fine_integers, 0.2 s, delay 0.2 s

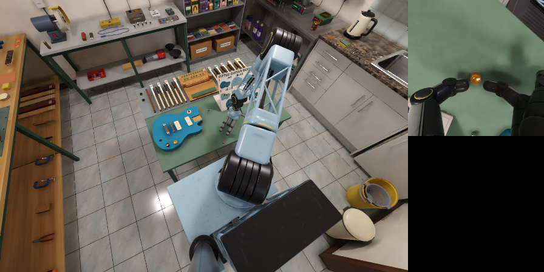R 539 -379 26, -1 3 -100, -44 90 3, 27, tips 0 -26 158, 30 124 157, 0 24 160, -30 125 157. Camera -2 172 1111, 43 -23 -87, -48 -88 0
53936,-37934,2649,7021,-30563,-482,2674,0,-2571,15833,3034,12418,15724,0,2433,16003,-3034,12455,15681

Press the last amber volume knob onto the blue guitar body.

53705,-37852,2015,6888,-30594,-485,2663,0,-2544,15833,3034,12376,15754,0,2444,15995,-3034,12501,15743
